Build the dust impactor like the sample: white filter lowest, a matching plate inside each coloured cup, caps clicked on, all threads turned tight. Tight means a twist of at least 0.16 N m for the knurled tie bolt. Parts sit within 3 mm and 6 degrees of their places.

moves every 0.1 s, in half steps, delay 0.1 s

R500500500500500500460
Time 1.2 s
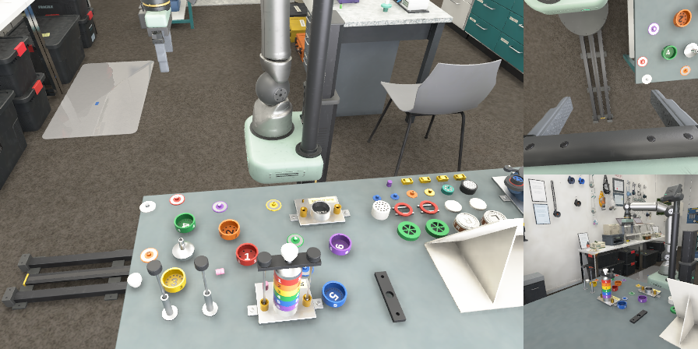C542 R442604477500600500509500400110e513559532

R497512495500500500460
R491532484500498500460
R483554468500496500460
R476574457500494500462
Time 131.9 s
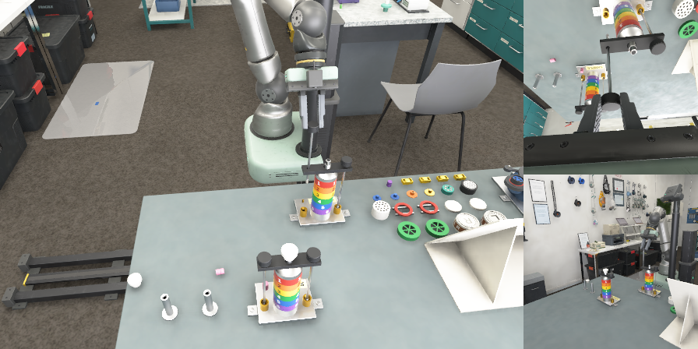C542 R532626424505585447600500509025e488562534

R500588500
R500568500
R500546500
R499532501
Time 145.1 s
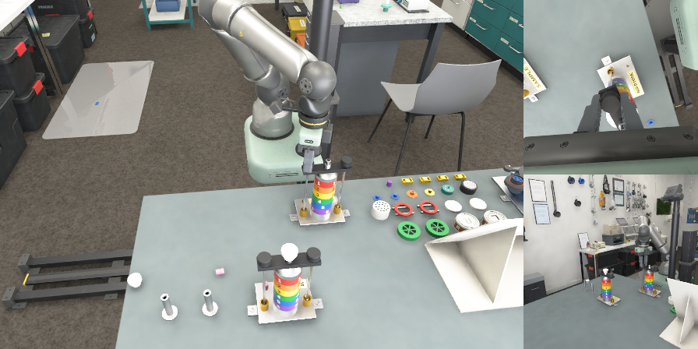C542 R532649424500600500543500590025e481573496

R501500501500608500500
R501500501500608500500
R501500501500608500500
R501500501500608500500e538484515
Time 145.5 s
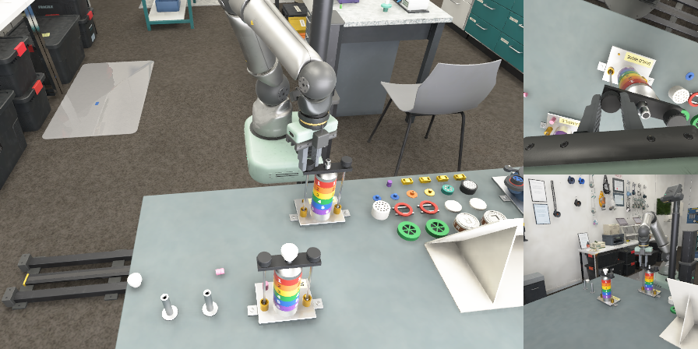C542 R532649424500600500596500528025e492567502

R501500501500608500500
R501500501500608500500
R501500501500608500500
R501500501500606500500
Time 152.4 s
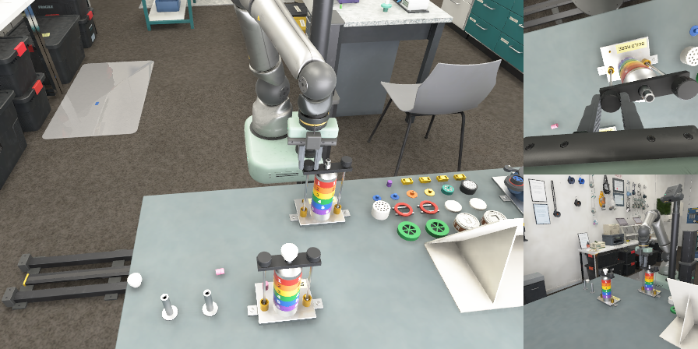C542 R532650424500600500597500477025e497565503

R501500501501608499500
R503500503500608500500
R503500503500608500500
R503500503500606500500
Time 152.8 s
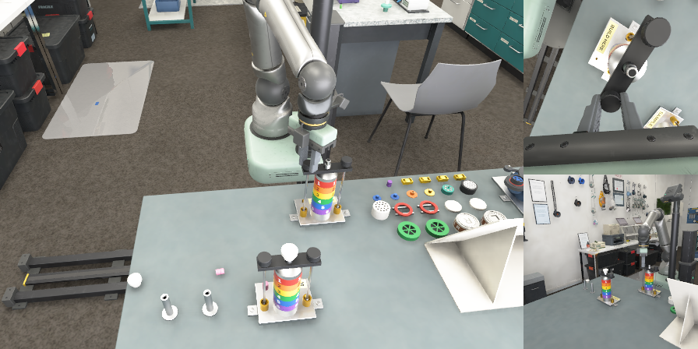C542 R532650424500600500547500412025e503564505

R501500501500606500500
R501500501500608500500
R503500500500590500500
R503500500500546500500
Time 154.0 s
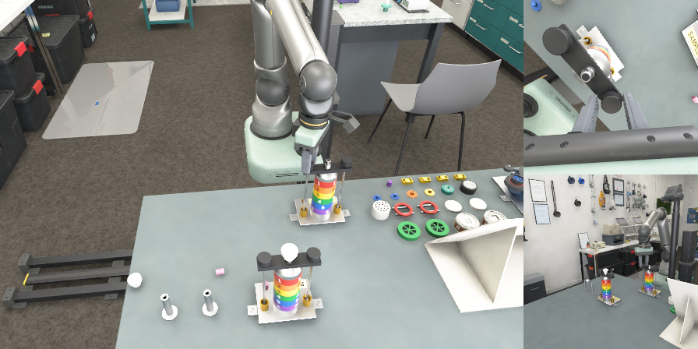C542 R532650424500600500456500410034e506564506

R500500500500440500500e486502498
R499500501500406500500
R497500500501396499500
R500500500501394499500
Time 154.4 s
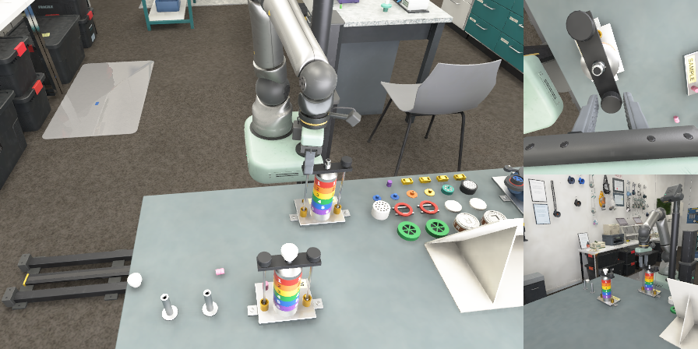C542 R532649424500600500506500400034e503564505

R501500499500394500500
R501500501500394500500
R500500500500394500500e473506492
R499502499500394500500
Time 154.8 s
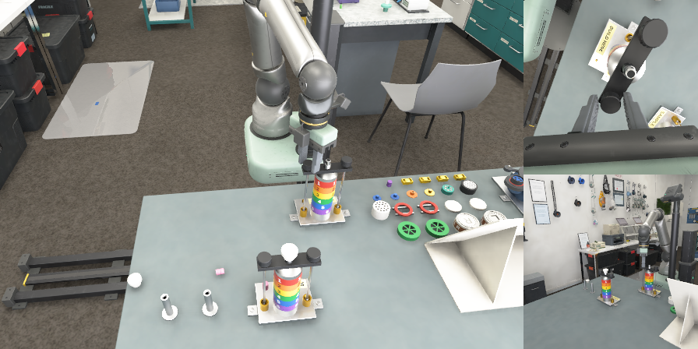C542 R532649424500600500577500436034e498565504

R500500500500394500500
R501500501500394500500
R500500500500394500500e462516485
R499502499500394500500
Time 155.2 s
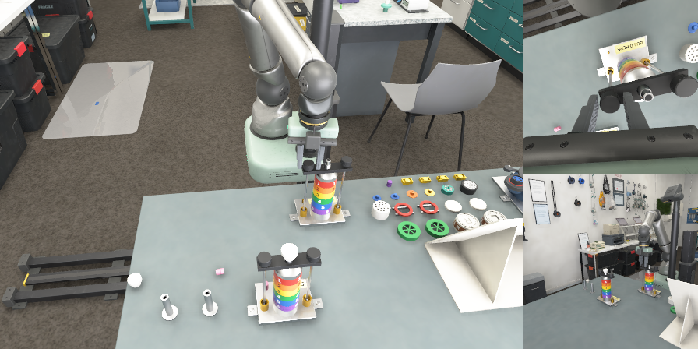C542 R532650424500600500599500513034e491568501

R500500500500396500500
R501500501500396500500e450524474
R500500500500394500500
R497500500500394500500
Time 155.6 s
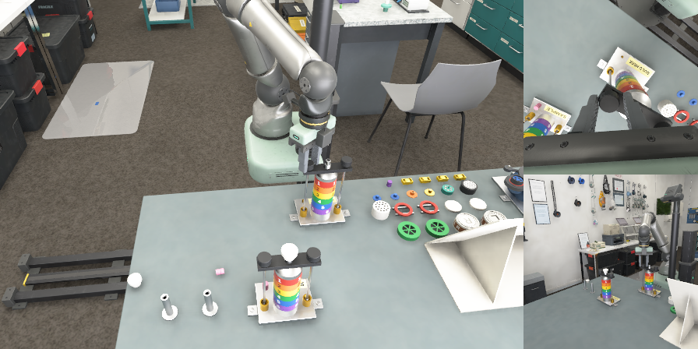C542 R532650424500600500558500581034e480573496

R500500500500394500500e450540469
R500502500500394500500
R500502500500394500500
R501500501500396500500e458548463
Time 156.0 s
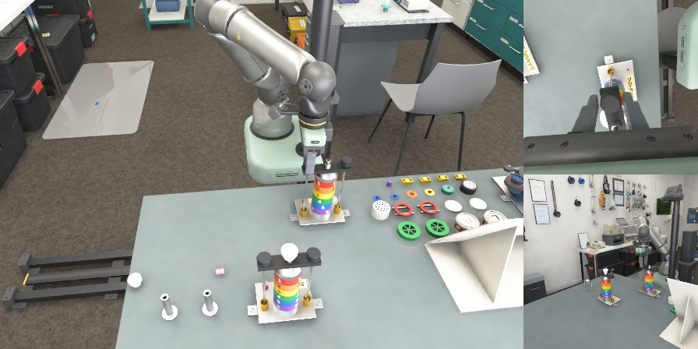C542 R532650424500600500480500598034e470582490

R501500499500396500500
R500500500500394500500
R501500501500394500500e471550463
R500502500500406500500
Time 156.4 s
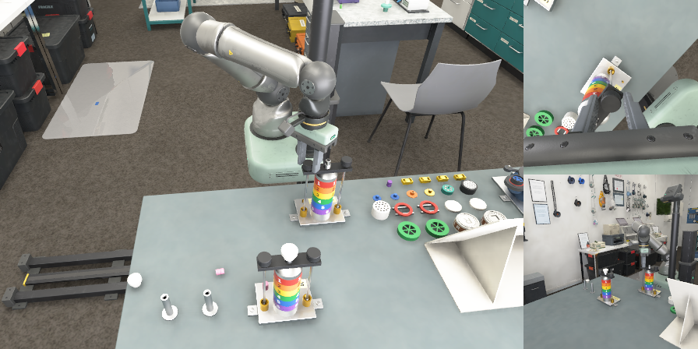C542 R532649424500600500415500552034e462593481

R499502499500438500500
R500500500500470500500
R500500500500490500500
R501500501500498500500
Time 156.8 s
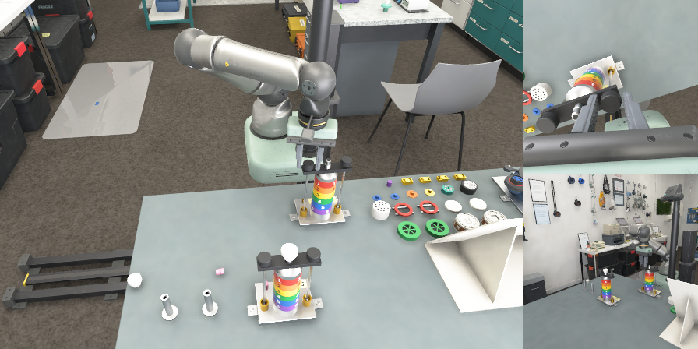C542 R532650424500600500401500514034e460597479

hold
R500500500500500500466
hold
hold
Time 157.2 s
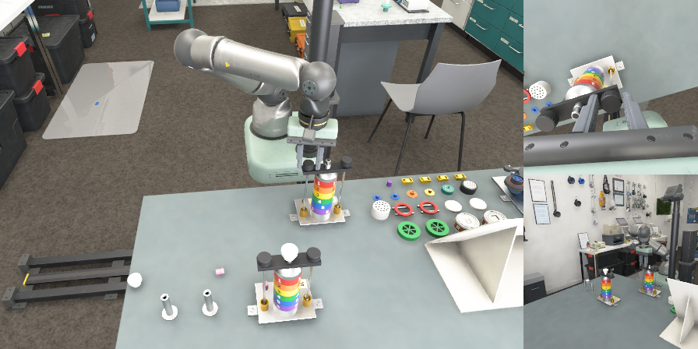C542 R532650424500600500401500514026e460597479

hold
R501500499500518500500
R501500499500560500500e514474515
R501500499500594500500
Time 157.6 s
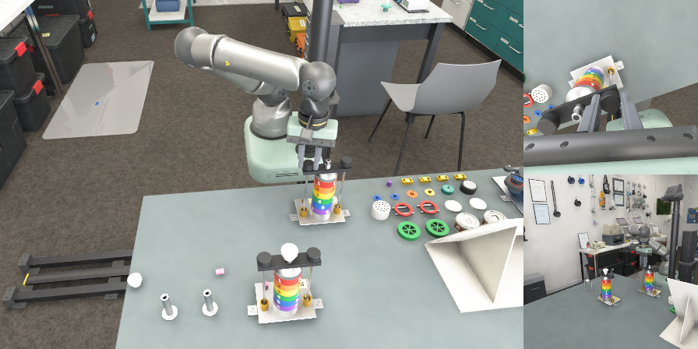C542 R532650424500600500406500534025e461594480

R500500500500608500500e529450534
R500500500500608500500
R500500500500608500500
R500500500501608501500e543454533
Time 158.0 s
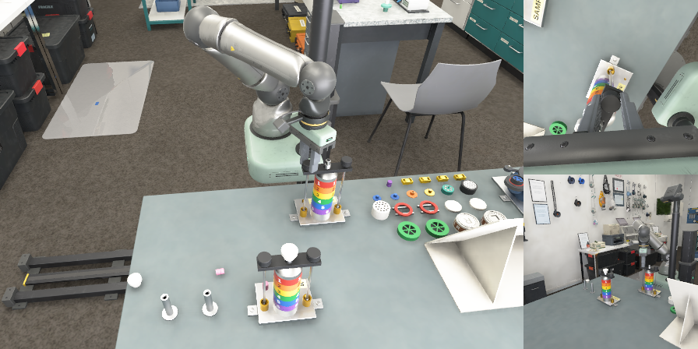C542 R532650424500600500462500592025e469583488

R500500500501608501500
R500500500500608500500
R499500501500608500500e548462530
R499500501501608501500
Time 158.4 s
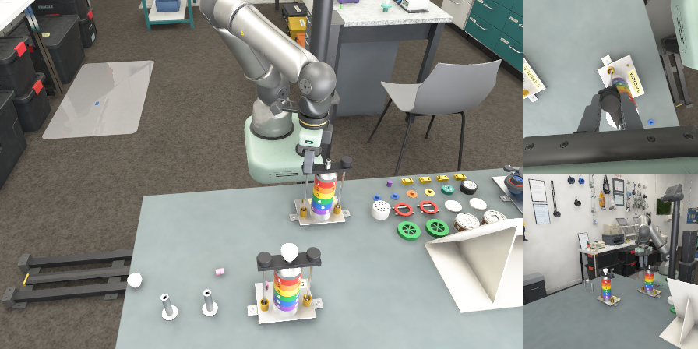C542 R532650424500600500543500590025e479574496

R499500501501608501500
R500500503500608500500
R500500503500608500500e544482520
R500500503501606501500
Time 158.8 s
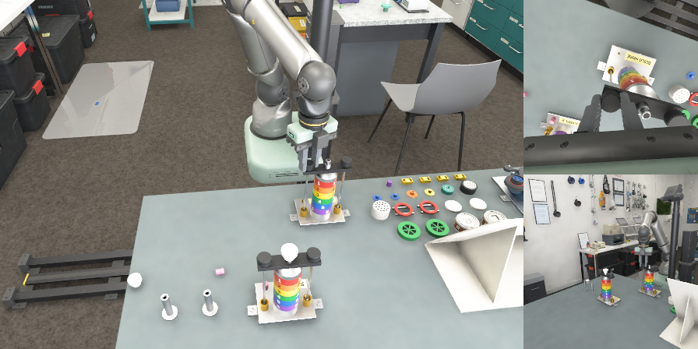C542 R532650423500600499596500528025e491568501

R500500503501608501500
R500500503500608500500
R500500503501606499500
R503500503501606499500
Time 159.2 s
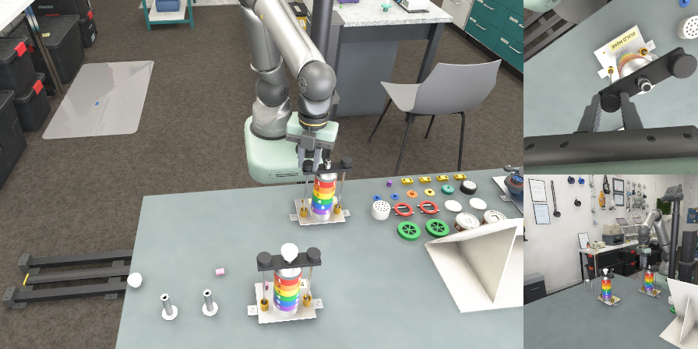C542 R532650424500600500585500448025e499565504

R503500503500608500500
R503500503500608500500
R503500503501608499500
R501500501500608500500
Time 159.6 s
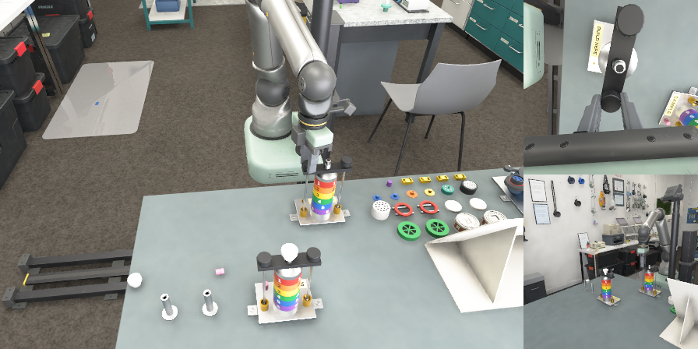C542 R532650424500600500518500402025e504564506

R501500501500606500500
R503500500500590500500
R503500500500548500500
hold
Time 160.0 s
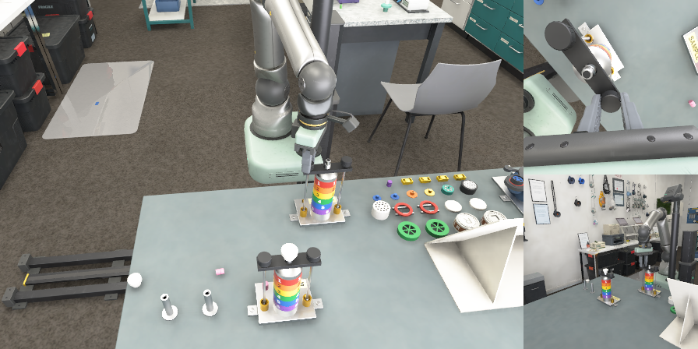C542 R532650424500600500457500410025e506564506

hold
R503500500500500500510
R503500500500500500509
R501500501500496500500
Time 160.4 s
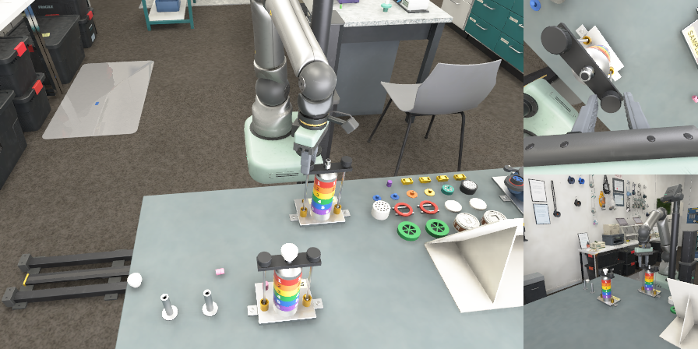C542 R532650424500600500456500410035e506564506

R500500500500462500500
R500500500500418500500e483502495
R500500500500398500500
R497500500501394499500
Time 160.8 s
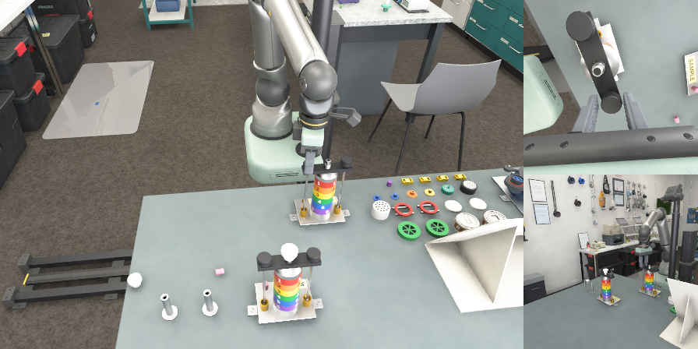C542 R532650424500600500506500400034e503564506

R500500500500394500500
R500500500500394500500
R501500501500394500500
R499502499500394500500
